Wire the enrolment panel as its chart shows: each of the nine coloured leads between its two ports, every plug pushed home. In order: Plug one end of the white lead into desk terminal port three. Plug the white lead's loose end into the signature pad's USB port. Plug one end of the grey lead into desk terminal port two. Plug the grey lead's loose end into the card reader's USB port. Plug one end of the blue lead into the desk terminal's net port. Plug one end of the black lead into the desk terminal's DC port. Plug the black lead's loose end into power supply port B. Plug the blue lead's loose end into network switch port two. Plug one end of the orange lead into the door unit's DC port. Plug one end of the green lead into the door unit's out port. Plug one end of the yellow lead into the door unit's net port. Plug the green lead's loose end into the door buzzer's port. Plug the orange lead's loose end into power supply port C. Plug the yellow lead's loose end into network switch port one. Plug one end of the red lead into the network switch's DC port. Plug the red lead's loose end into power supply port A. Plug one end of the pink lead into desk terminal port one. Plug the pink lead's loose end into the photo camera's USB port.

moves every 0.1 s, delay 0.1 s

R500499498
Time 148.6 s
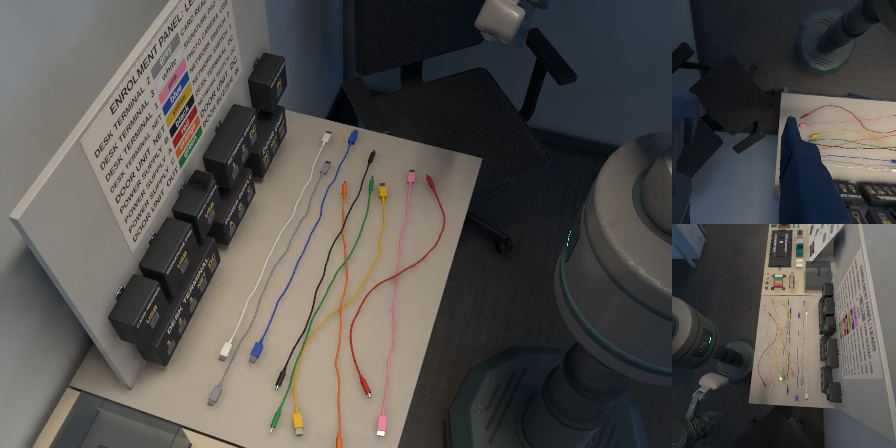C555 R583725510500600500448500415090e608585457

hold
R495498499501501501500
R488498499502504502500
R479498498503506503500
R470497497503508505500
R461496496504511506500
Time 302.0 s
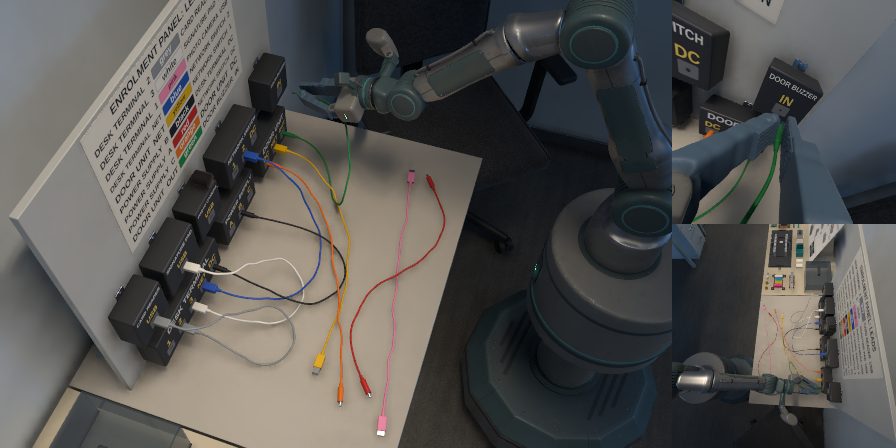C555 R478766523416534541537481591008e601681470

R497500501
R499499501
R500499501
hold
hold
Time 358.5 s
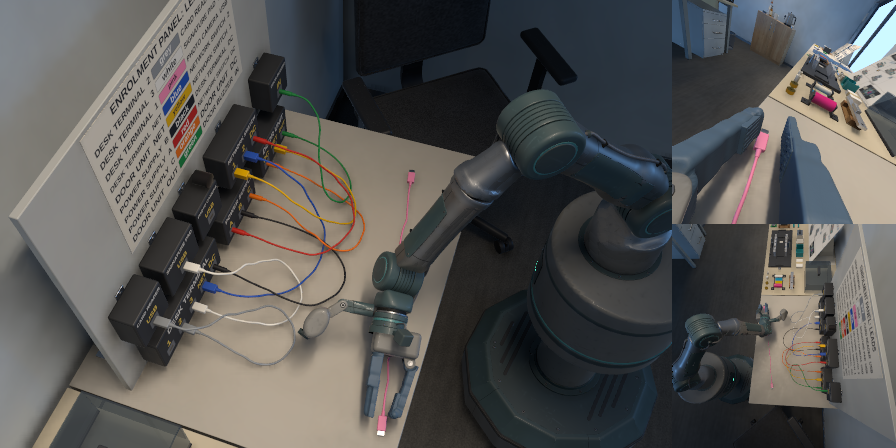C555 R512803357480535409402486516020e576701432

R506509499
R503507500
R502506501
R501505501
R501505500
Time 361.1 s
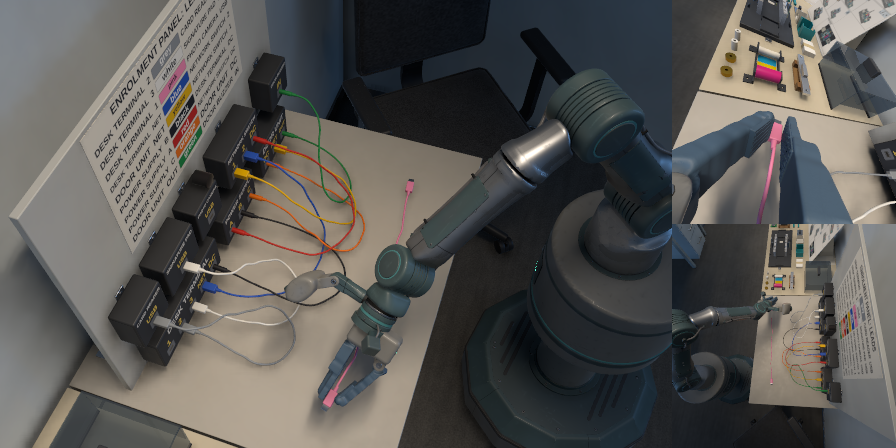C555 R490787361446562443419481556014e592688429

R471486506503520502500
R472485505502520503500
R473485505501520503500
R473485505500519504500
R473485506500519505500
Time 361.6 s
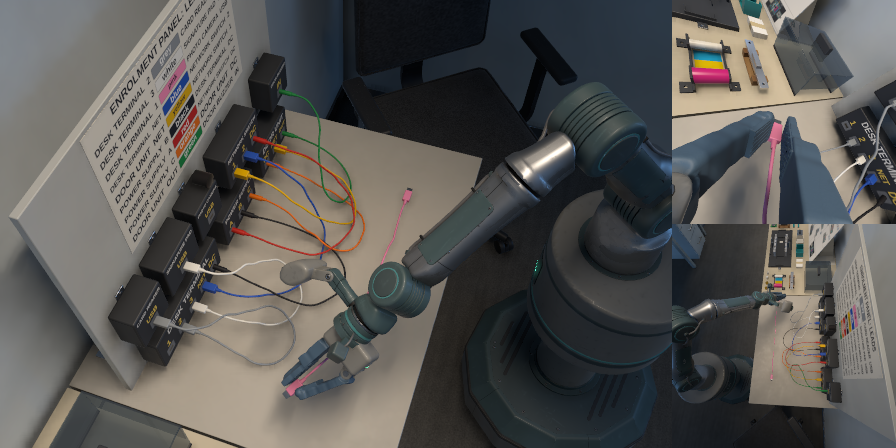C555 R475781365429562468444476579014e592690423

R474485505499519506500
R476484504498518507500
R476484505497518507500
R477484505497518508500
R477487505496517508500
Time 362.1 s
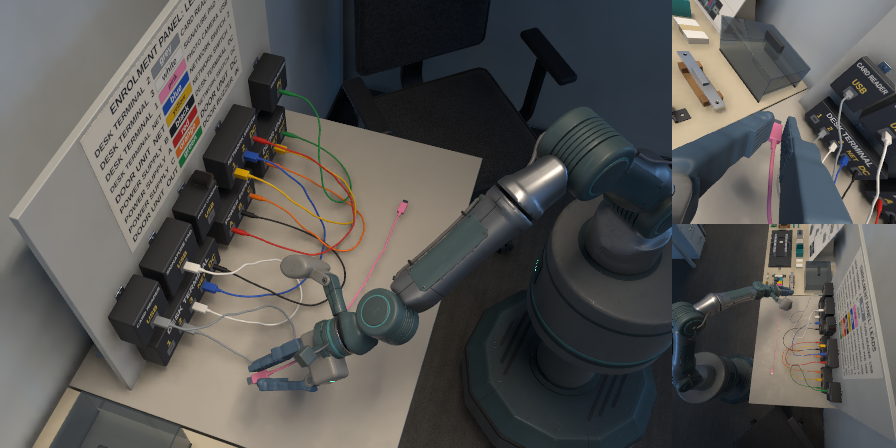C555 R461773368416554493475475594014e588696417

R477490506496517509500
R474497508496517509500
R472505509496517509500
R470519512496515507500
R469531514497513506500
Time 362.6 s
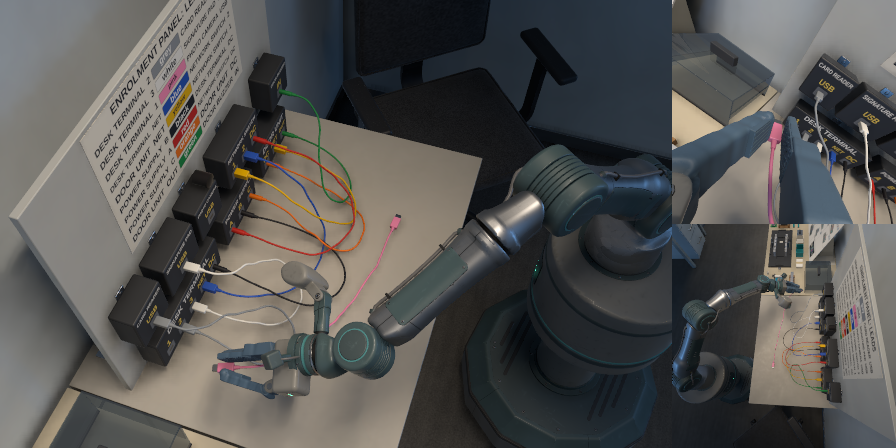C555 R447771371411543516508480598014e579709409

R471540518499511505500
R474542520499510504500
R479537525499509503500
R484532528500508502500
R490523525500506502500
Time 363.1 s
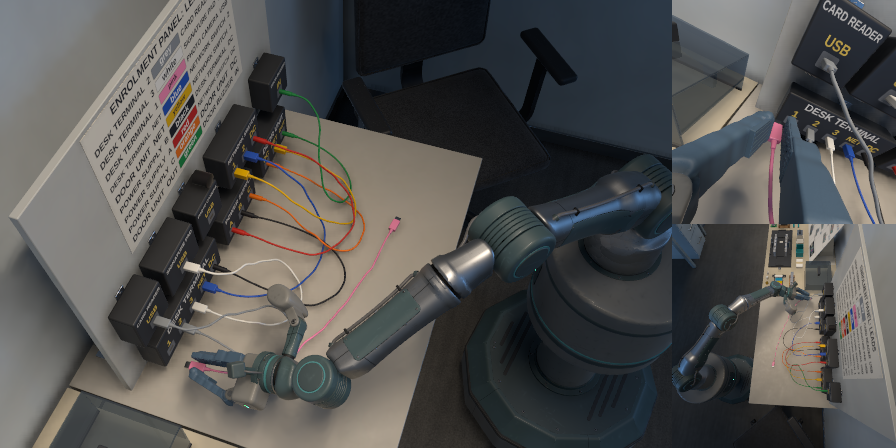C555 R433790381413537533530485594014e566733405

R494517520500505502500
R496508512500503501500
R497502506
hold
R500497501
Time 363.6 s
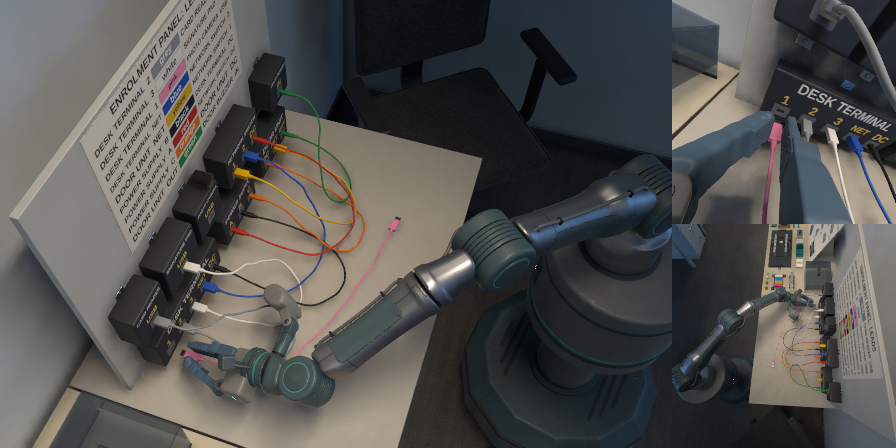C555 R428799389415535540537485592014e562742406

hold
hold
hold
R496498503500501500500
R491497506501502500500
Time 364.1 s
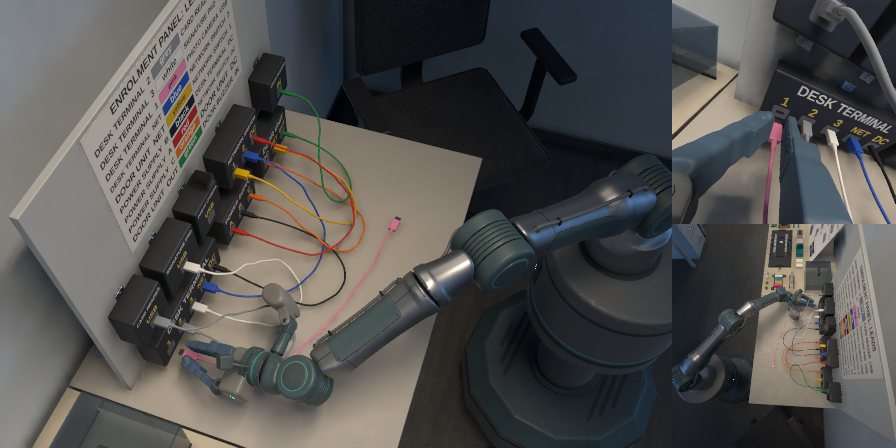C555 R428798389415535540537485592014e561743406

R490498506
R493497504
R495497503500500501500
R496497503
R495497503
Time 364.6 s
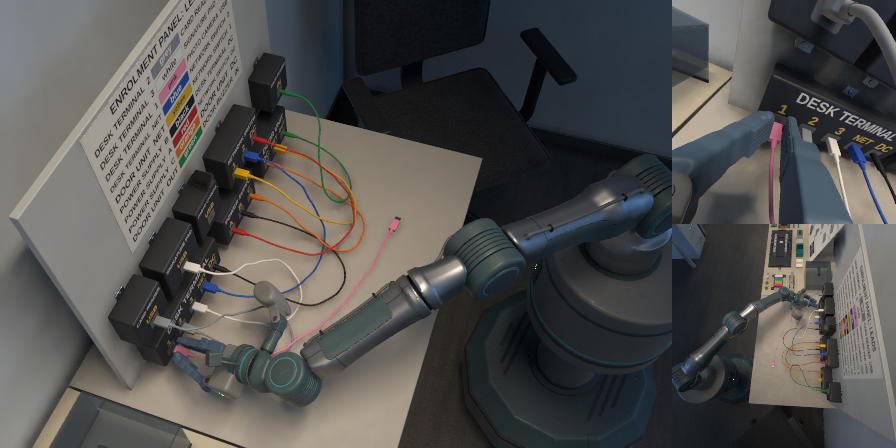C555 R424798391416536542539484591014e559750407

R493497504
R492498504
R491498505
hold
hold
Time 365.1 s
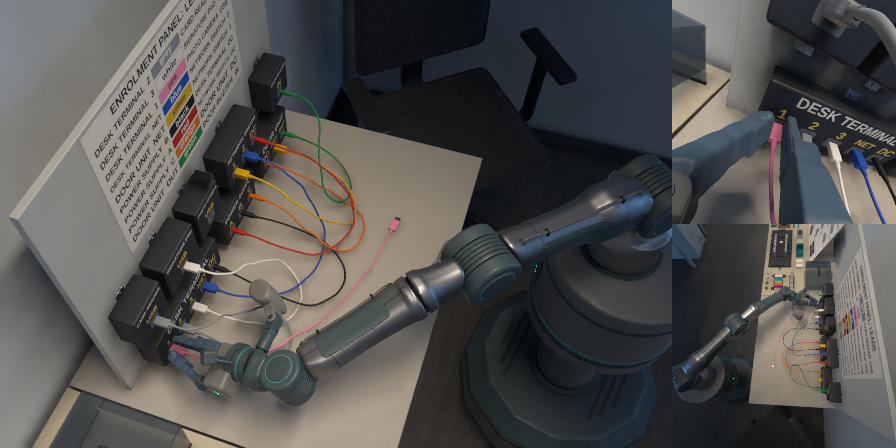C555 R422798392417536542539484591014e558755407

hold
R498499503
R500499502500500502510
R501499502500500501508
hold
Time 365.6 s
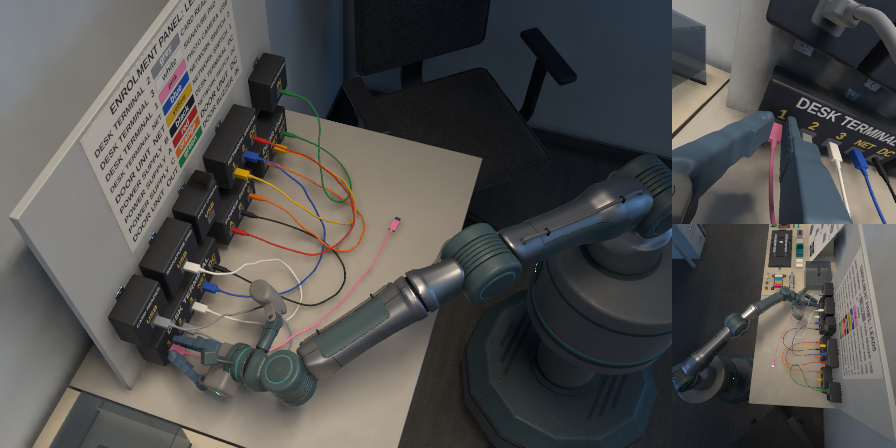C555 R421798392416535542539484591020e558754407

R502497500
R504494499
R510486496
R518476492500500499500
R529467487500499498500
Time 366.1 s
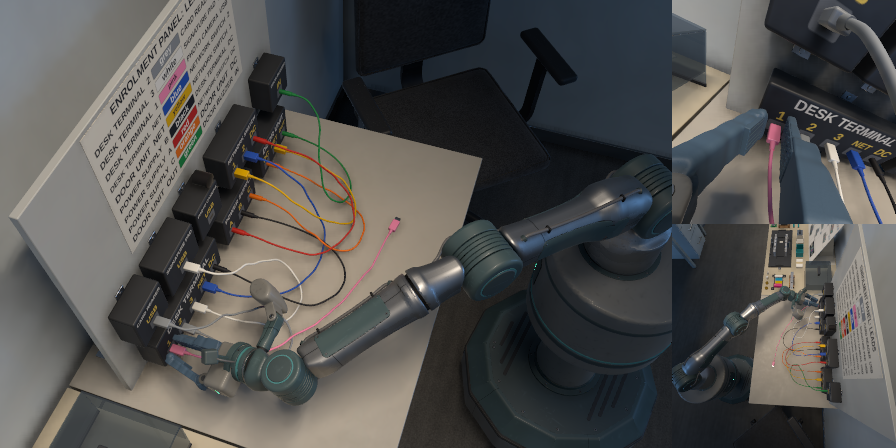C555 R423795391416535542539484591022e559751407

R536465484500499496500
R539461484499500497500
R538459485497501498500
R538459492495504499500
R541464501493507499500
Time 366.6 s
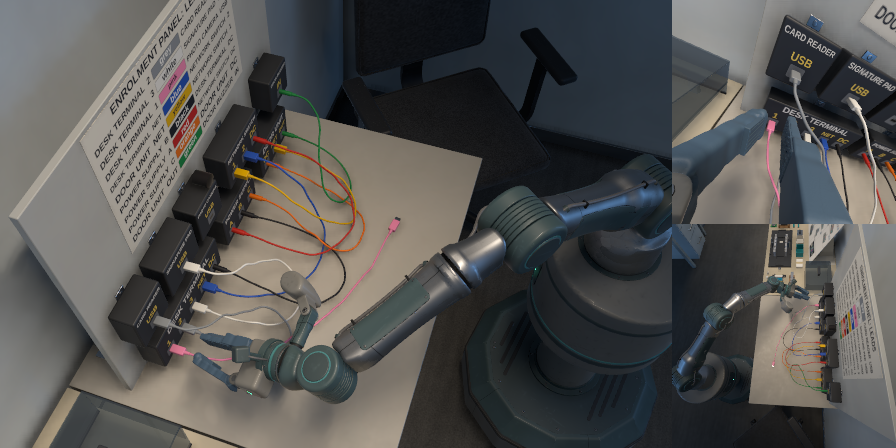C555 R440777383417539540537485591022e570725405

R544479517493511498500
R545494530493515496500
R543507540494518495500
R541512543495520495500
R540515545496521496500
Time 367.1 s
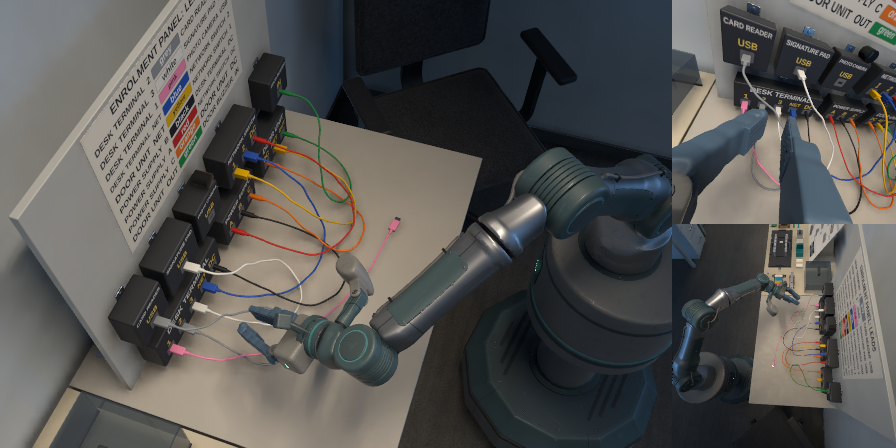C555 R462772394429547553557493582022e581707409

R540515544496521496500
R539515543497520496500
R539513542498520497514
R538513542499521497500
R537512541499522498500
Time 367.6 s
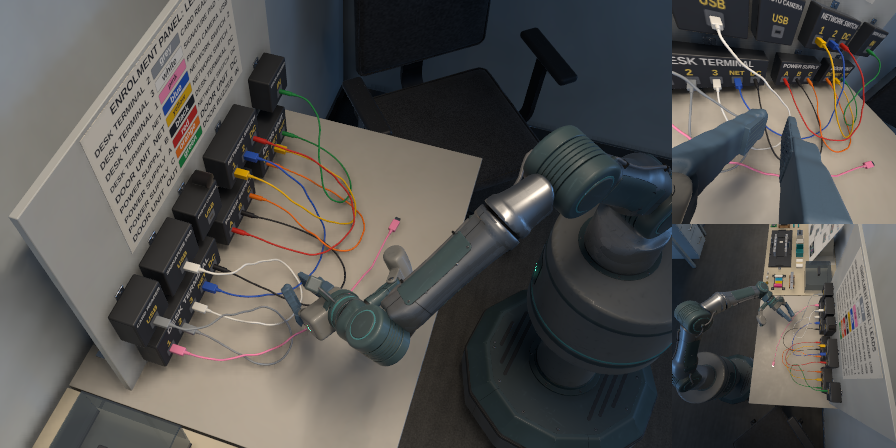C555 R482779415453553570581494559022e584701414

R536512539500521498500
R536511538500521498500
R536510537501521498500
R535510536502521499500
R534510535503521499500
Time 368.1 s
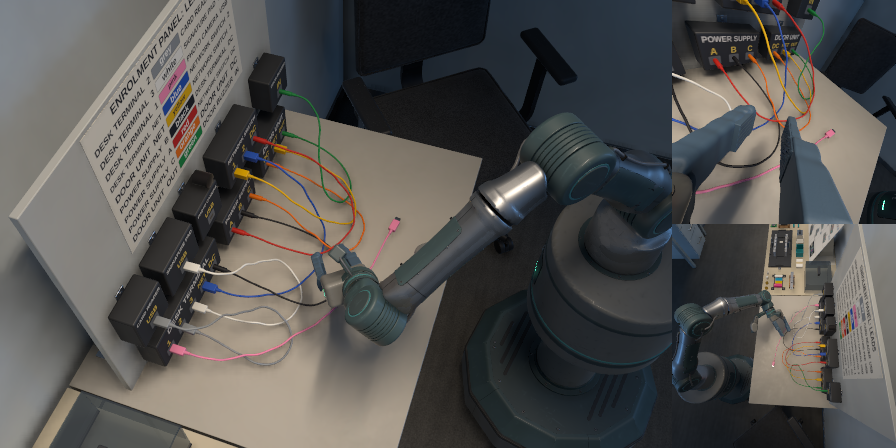C555 R500785434482554582596492527036e583699418

R533509535503521499500
R533508534503520498500
R533508532503520498500
R532508531504520498500
R531508530505520498500
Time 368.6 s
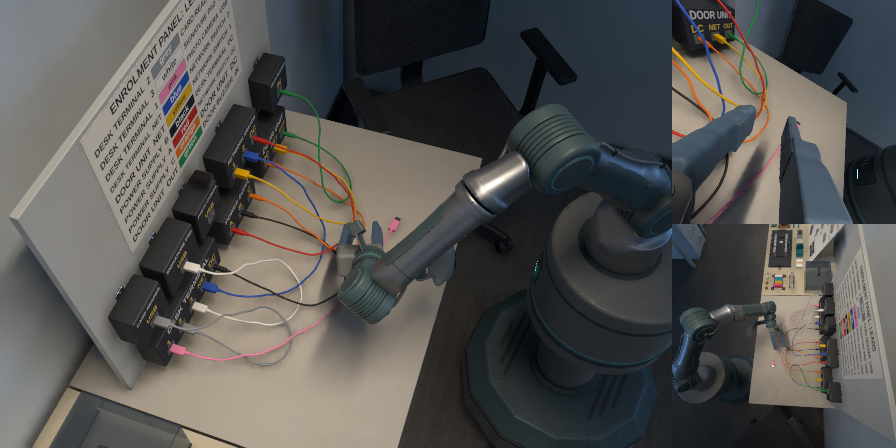C555 R517790451512549586599489492036e579700424

R529508529505520498500
R528510527505519497500
R525513523506517497500
R520516518506515496500
R513519510504511497500
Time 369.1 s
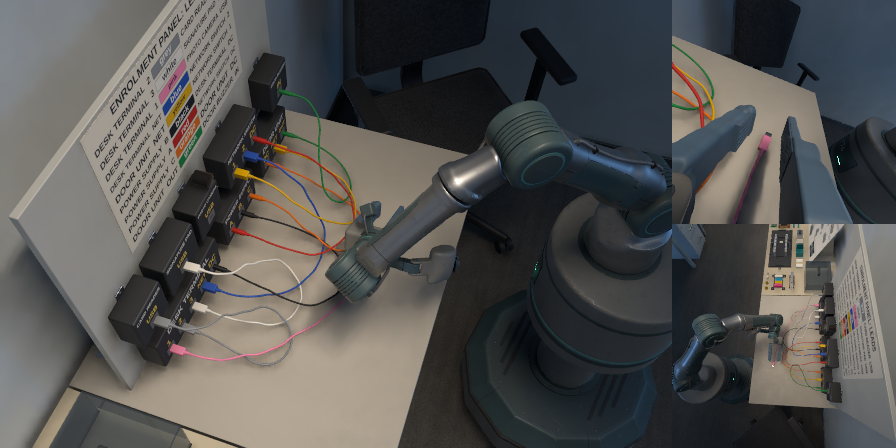C555 R531795464542540582591488460036e572705430

R506519504503507497500
R502511500
R501504500
hold
hold
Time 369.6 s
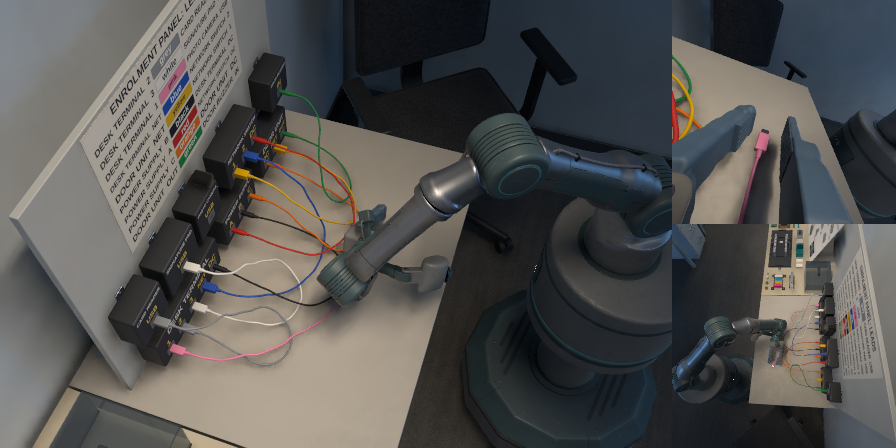C555 R533802465550535579586486451036e566713432

R497504502500499500484
R494510504500498500500
R495512504500497500500
R498510502
R501507501
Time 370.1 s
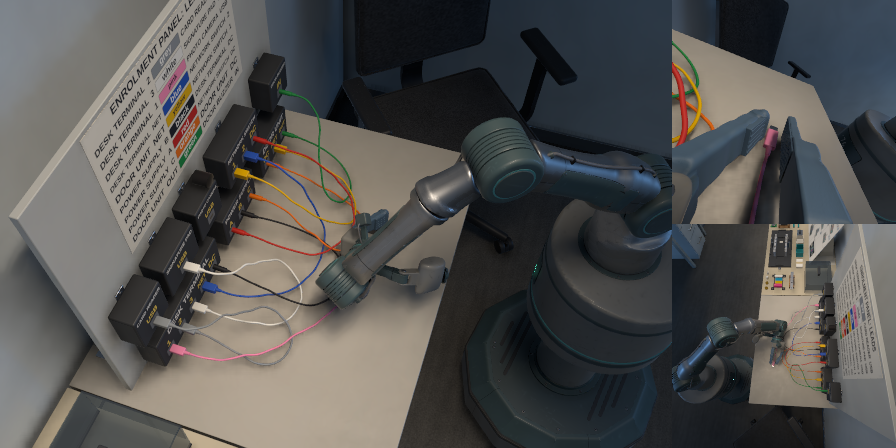C555 R531806467548535580588486454020e564716431

R501506500
R501505500
R501505500
hold
hold
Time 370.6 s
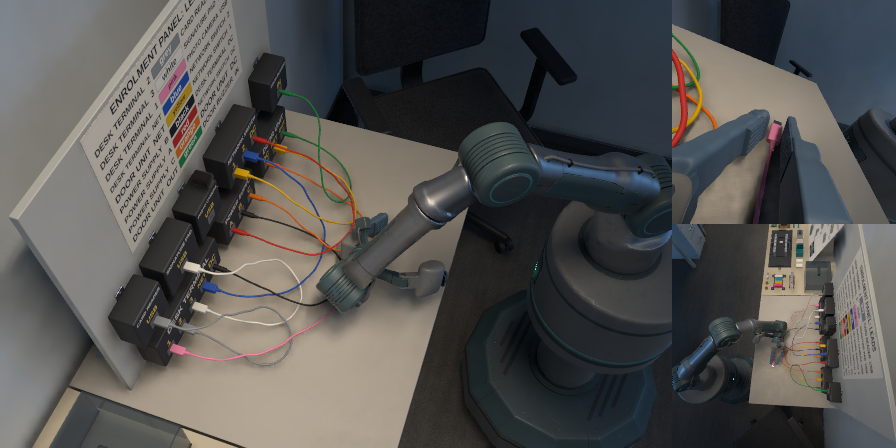C555 R530808467548535581588487454020e563718431

R502502500499500500500
R502502500499500500480
hold
hold
R502501500
hold
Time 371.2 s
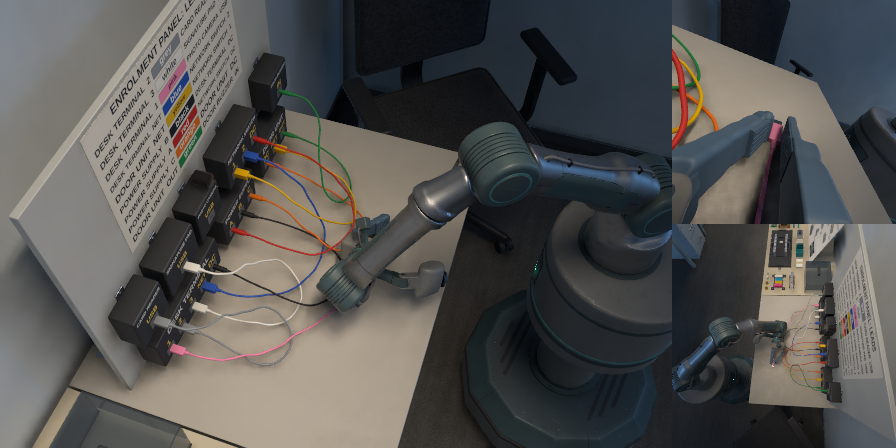C555 R530809467548535581588487454014e563718431

hold
R502494500499499500500
R502481500498497501500
R497468500498492503500
R491462498497487506500
R484466495497484507500
R478472493497482506500
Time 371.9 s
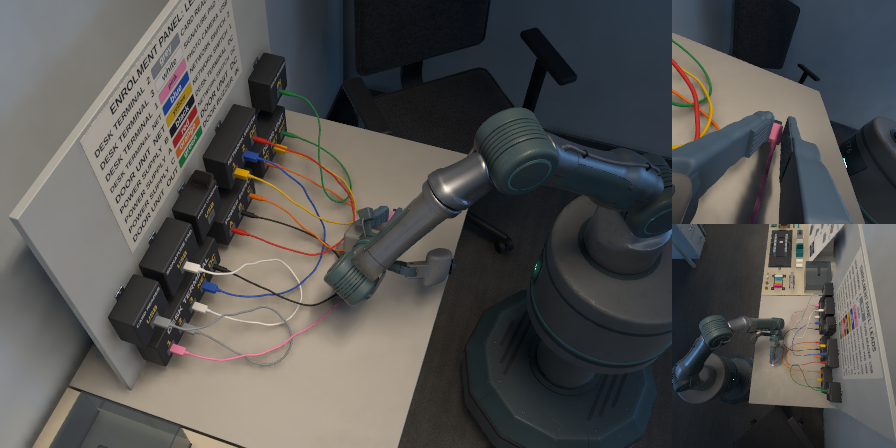C555 R529799466537539584593489464014e570708431

R473478492498481506500
R471480491498481506500
R470480491498481505500
R469481490498481504500
R468481490499480504500
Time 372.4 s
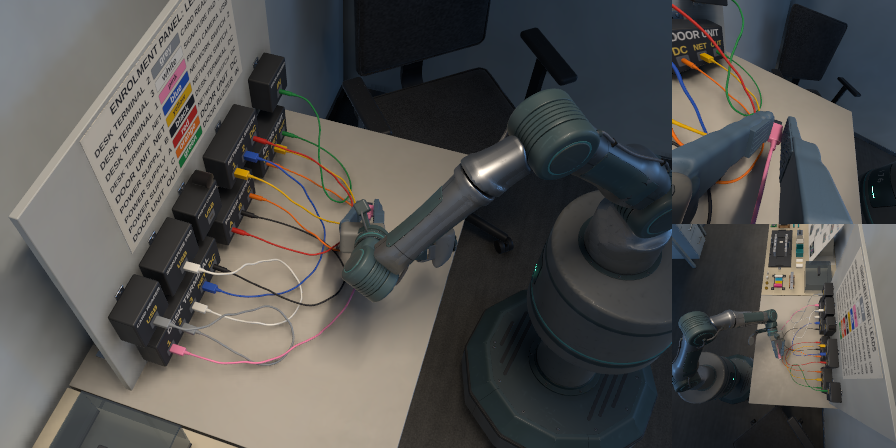C555 R515788463505545589600498496014e580697429

R468482489499480504500
R468481488499480503500
R467481488500480503500
R466482488501480503500
R466482487502480503500
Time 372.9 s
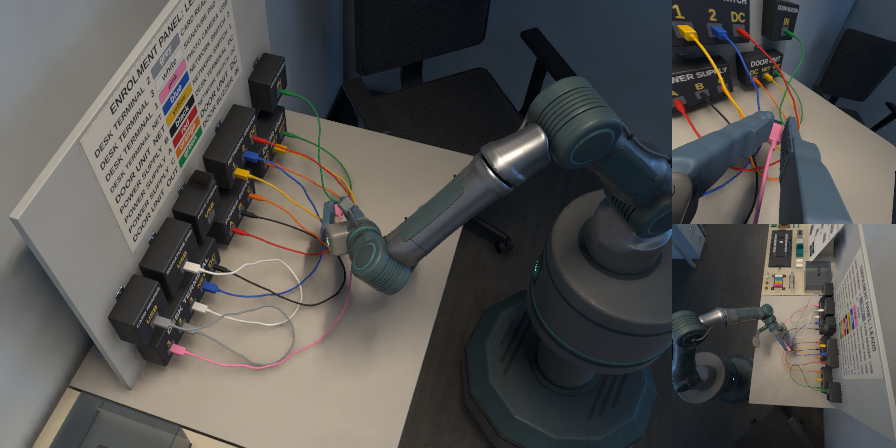C555 R497779457472546584595503530014e587692430

R466481487502480502500
R466482487503480501500
R465482488503480501500
R465483487504480501500
R465483486505480501500
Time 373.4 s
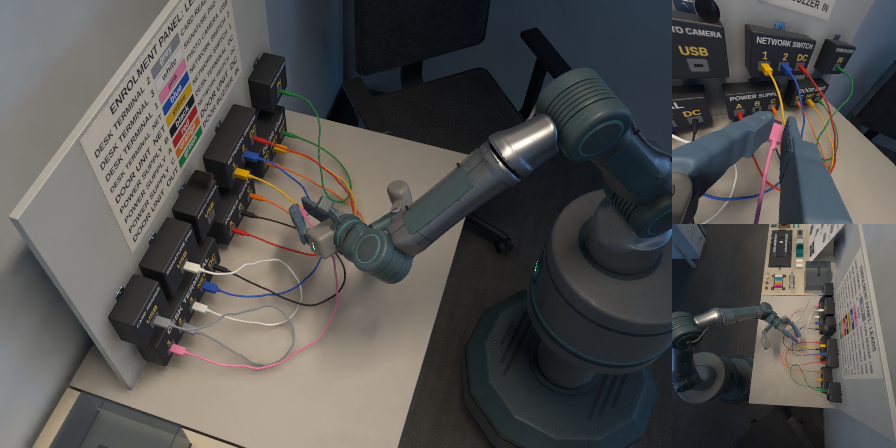C555 R479771451444542571579503561014e589690432

R465484486506481501500
R465485487506481500500
R465486488507481500500
R466490489507482500500
R468496491507484499500
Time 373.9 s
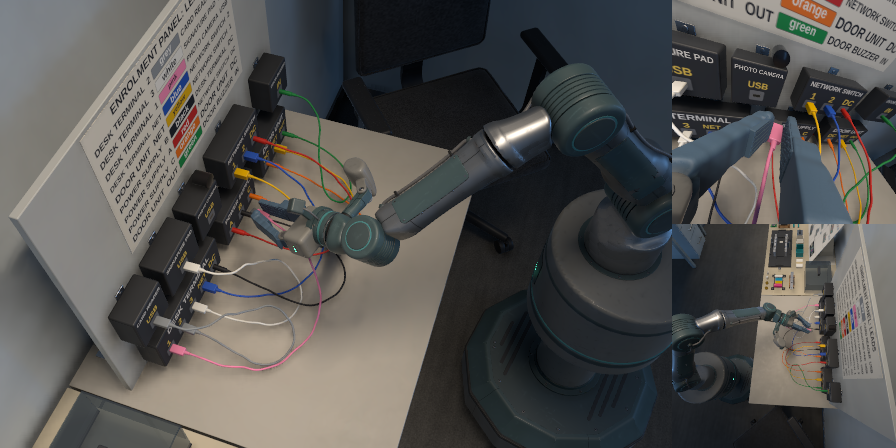C555 R460763444423537552554495584014e587690434

R474505495506488498500
R483512500505492498500
R490512503503496498500
R495506503
R497500502
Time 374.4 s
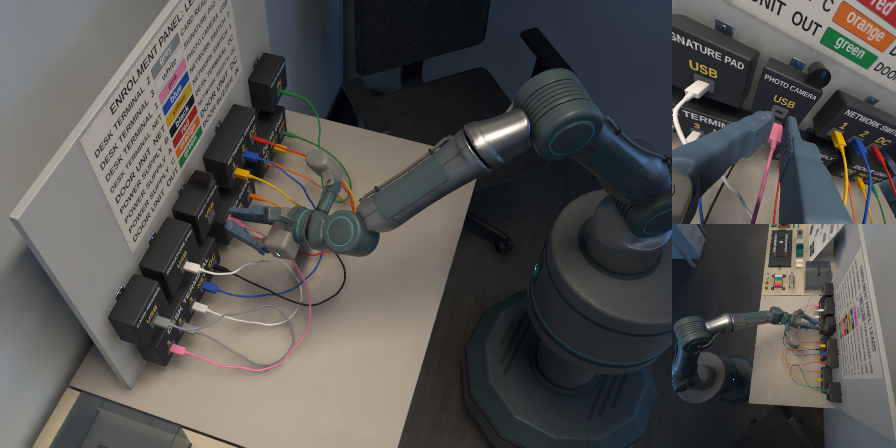C555 R448767442415535540537485592014e581695436

hold
R500499501
hold
hold
R495498503500499501500
R489497506500498501500
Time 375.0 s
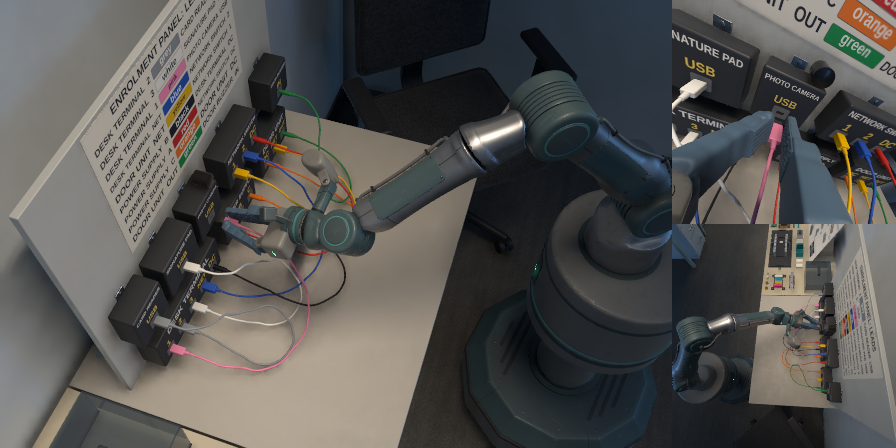C555 R447767442416536540537485592014e580695436

R488498507500498500500
R492498504
R495498502
R496498502
R495498503
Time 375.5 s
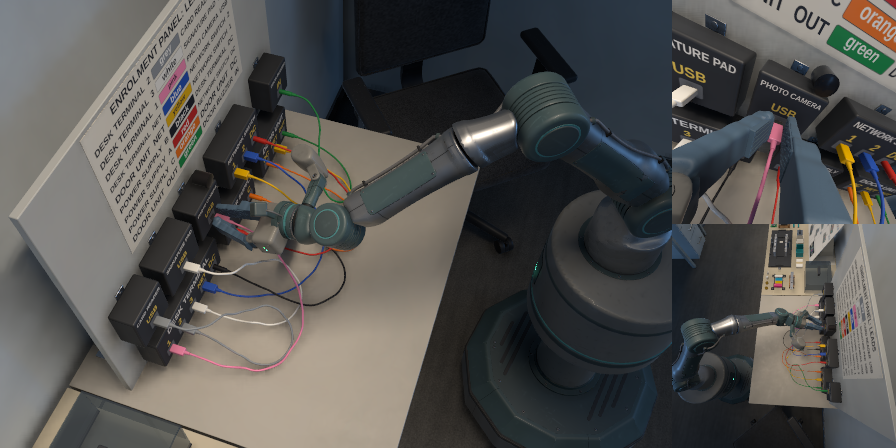C555 R442767444415535538535484592014e578698437

R493498503
R491498504
R490498504
hold
hold
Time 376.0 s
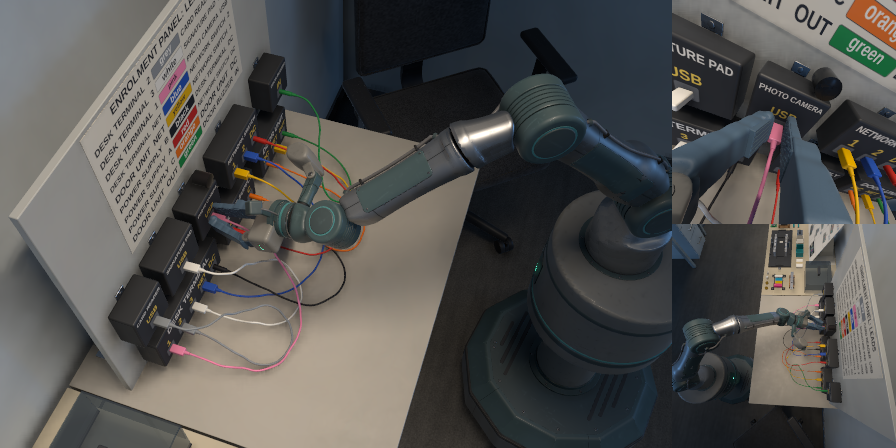C555 R440767445415536538535484592014e577699438

R497498502
R500499501500500502510
R500499501500500502508
hold
hold
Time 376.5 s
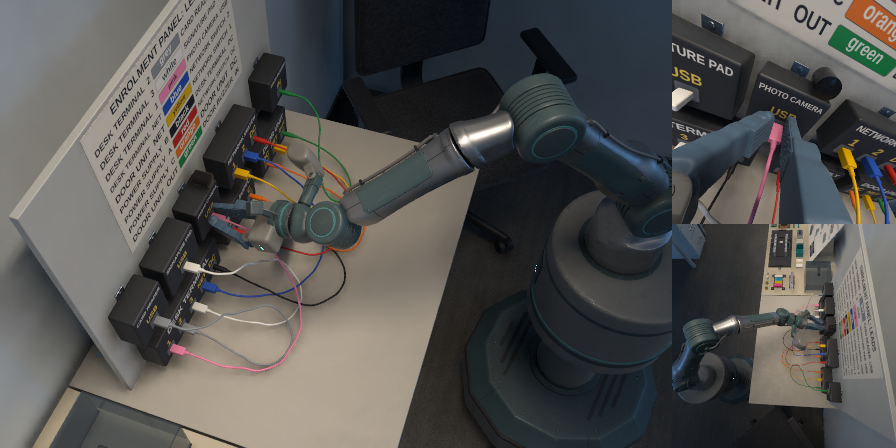C555 R440767445415535538535485592015e577699438

R503496499500500500500
R509486497
R518475493500500500540
R532469488500500500540
R542471485500500500540
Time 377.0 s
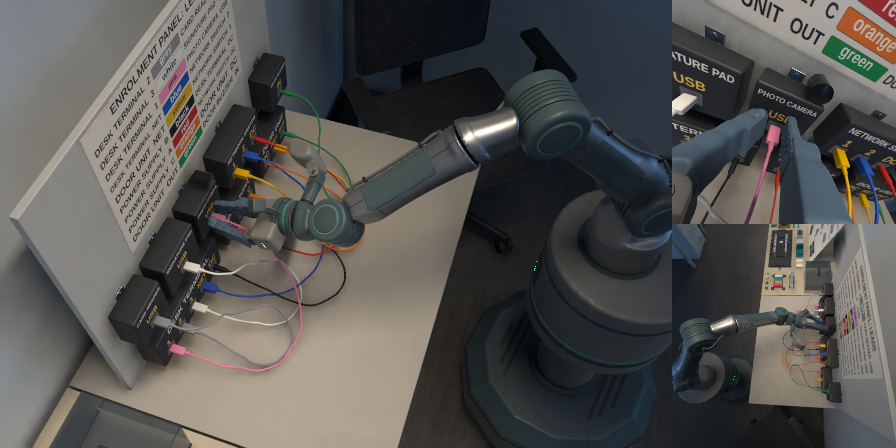C555 R443763443414535538535485592023e580695438

R550477483500500500540
R553484483500501499528
R554488484
R554489484
R552490485
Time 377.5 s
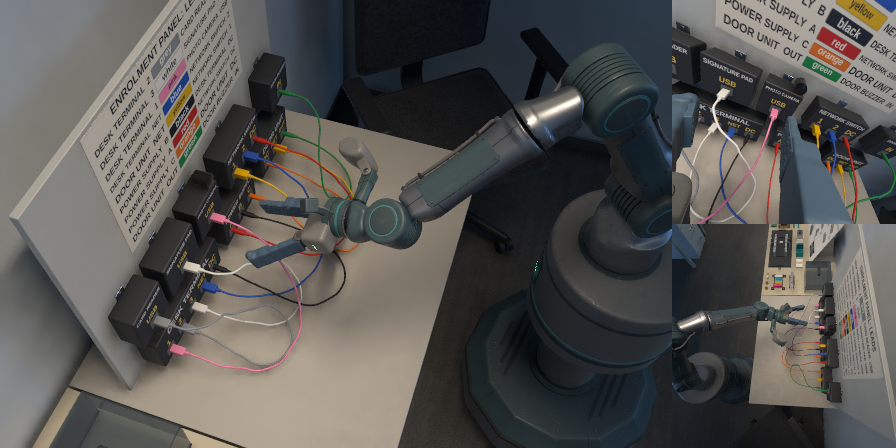C555 R467752435415535538535484592090e600682437

R548491485
R539492488500500500500
R530494492
R517497496
hold
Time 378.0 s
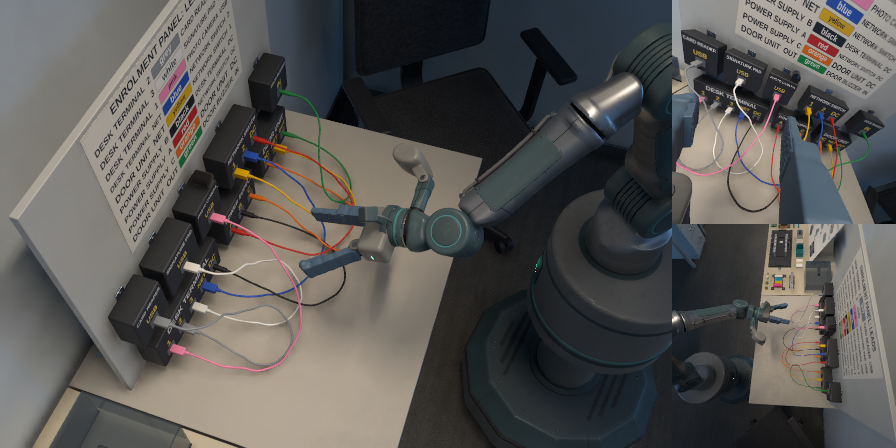C555 R488748428414535538535484592090e616675438

hold
hold
hold
hold
hold
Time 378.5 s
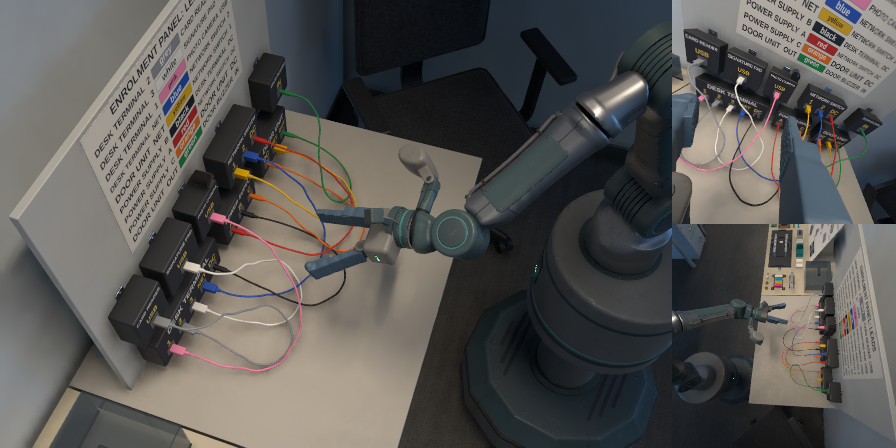C555 R490748427415535538535484592090e616675438

hold
hold
hold
hold
hold
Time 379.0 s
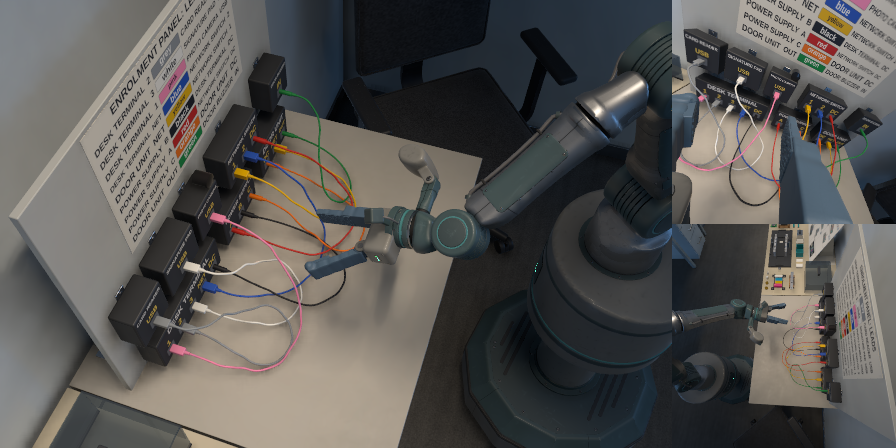C555 R490748427415535538535484592090e616675438

done
